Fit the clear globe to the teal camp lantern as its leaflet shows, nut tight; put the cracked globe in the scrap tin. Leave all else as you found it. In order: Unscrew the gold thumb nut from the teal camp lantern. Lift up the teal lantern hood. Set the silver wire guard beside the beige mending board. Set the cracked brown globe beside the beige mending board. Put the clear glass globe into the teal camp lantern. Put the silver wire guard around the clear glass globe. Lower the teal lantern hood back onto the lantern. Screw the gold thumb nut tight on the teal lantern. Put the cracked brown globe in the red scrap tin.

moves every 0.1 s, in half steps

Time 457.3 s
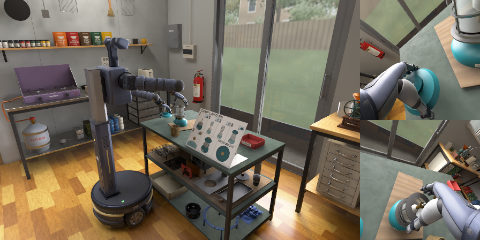C520 R502643729500600506600500505096t515488623i521606624m504606625r487607622l472605602e499582648 L469678762500600500421500438096t515521619i521391623m504390624r488393621l472397603e378619784

R498440498t500511501i500484501m500487500r500488500l500491505 L500404498
R502424494i500485501m500487500 L502400496e514462520
R526438476500502500500t499512500i500488500m500487500r500489500l500491504 L510398490e526458514
R553468455498506500500t499511500i500488500m500487500r500489500l500490503 L518402480e536462505
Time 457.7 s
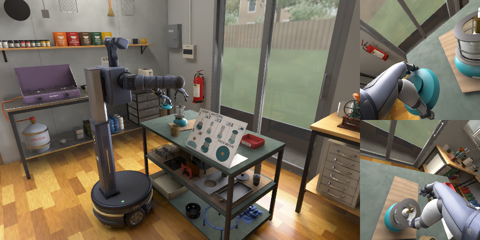C520 R506629726500600506600499504072t515502624i521587625m504591625r487593622l472594607e500575645 L470654761500600500422500438096t515521619i521391623m504390624r488393621l472397603e381611788

R567506443498508502500t500512500i500488500m500488500r500489500l500490502 L531410467500504498500e546466495
R573532439498508502500t500513500i500495500m500488500r500489500l500491501 L541418457498508498500e552468489
R573542437496508500500t500510500i500495500m500495500r500490500l500493501 L551430447496514496500e558472479
R573542437498508500500t500503500m500496500r500495500l500494500 L557444441496516496500e561474473
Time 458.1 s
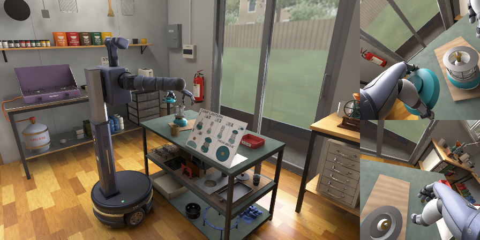C520 R520634714500600504600500499049t515514625i521579625m504578625r487581622l472584609e501576632 L479638752502600499418501443096t515521619i521391623m504390624r488393621l472397603e392604786

R571542439498508500500t500502500m500498500r500496500l500495500 L561456435498516494500
R571542437498508498500t500501500 L565464431498516494500
R573544437498508498500t500507499i500496499m500498500e495510462 L567468429496516494500
R573544439498508500500t500501500i500499500m499500500e495508468 L565474431496514494500
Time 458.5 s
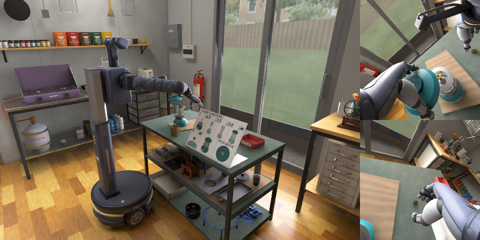C520 R538645699500600502600500492041t515519624i521574625m504576625r487577622l472579609e500579622 L495629735506600495411503455096t515521619i521391623m504390624r488393621l472397603e405600776

R569546441498508500500i500501500e494512474 L561484435498514494500
R565550443498508500500t500498500e494518480 L553498443498514494500
R559562449498508500500e496522494 L533512465
R549576459498506498500m501500500e498526506 L512522488
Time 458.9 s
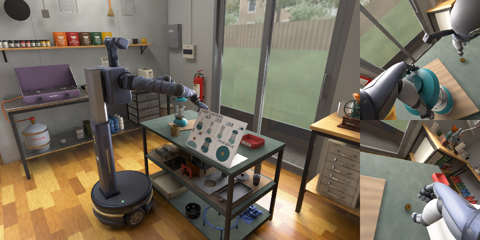C520 R552658687499600500599501486044t515517624i521576625m503577625r487577622l472579609e499583619 L505630725508599494408505461096t515521619i521391623m504390624r488393621l472397603e414599767

R532584475 L500518500
R516584486
R506564494 L498500502
R500542498
